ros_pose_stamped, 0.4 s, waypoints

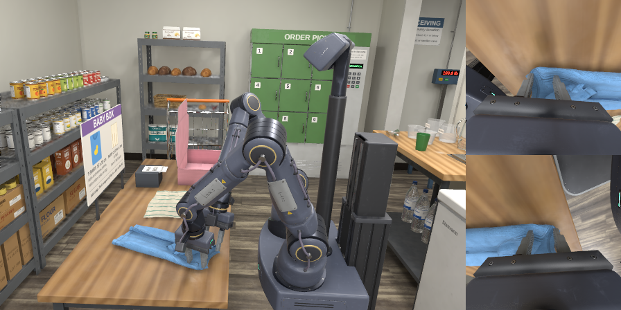R 341 39 20, 13 21 -97, -94 35 -5, 40. L 377 134 19, -4 -24 -97, 94 -35 5, 40. Base. Camera 246 1072 666, 3 -95 -30, -100 -4 4
right_pose: {position: {x: 0.3412, y: 0.0390, z: 0.0200}, orientation: {x: -0.567, y: 0.814, z: 0.050, w: 0.115}}
right_gripper: {position: 0.0405}
left_pose: {position: {x: 0.3769, y: 0.1335, z: 0.0194}, orientation: {x: 0.817, y: 0.563, z: -0.085, w: 0.089}}
left_gripper: {position: 0.0398}
base: {forward: 0.0000, left: 0.0000, turn_left: 0.000}

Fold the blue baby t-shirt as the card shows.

right_pose: {position: {x: 0.3414, y: 0.0386, z: 0.0162}, orientation: {x: -0.567, y: 0.814, z: 0.050, w: 0.115}}
left_pose: {position: {x: 0.3766, y: 0.1330, z: 0.0154}, orientation: {x: 0.817, y: 0.563, z: -0.085, w: 0.089}}
base: {forward: 0.0003, left: 0.0000, turn_left: 0.000}
